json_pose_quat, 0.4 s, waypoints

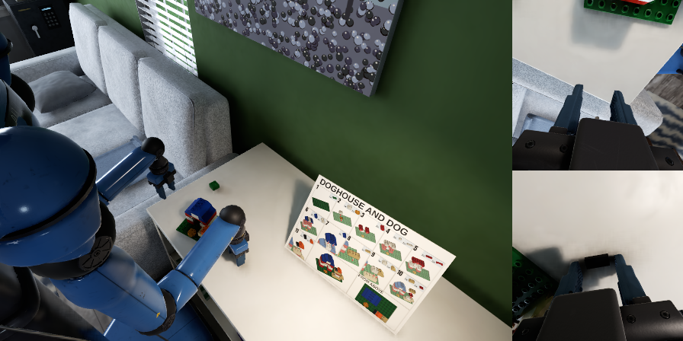R 412 -103 13, 0 -1 -100, -14 -99 1, 47. L 359 261 73, 0 1 -100, -95 -32 0, 41. Base. Camera 126 -548 978, 45 53 -72, 76 -65 0
{"right": {"position": [0.412, -0.103, 0.013], "rotation": [0.003, 0.997, -0.072, -0.002], "gripper": 0.047}, "left": {"position": [0.359, 0.261, 0.073], "rotation": [0.001, -0.813, 0.583, 0.003], "gripper": 0.041}, "base": [0.000, 0.000, 0.000]}

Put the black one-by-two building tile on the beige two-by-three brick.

{"right": {"position": [0.412, -0.103, 0.012], "gripper": 0.000}}
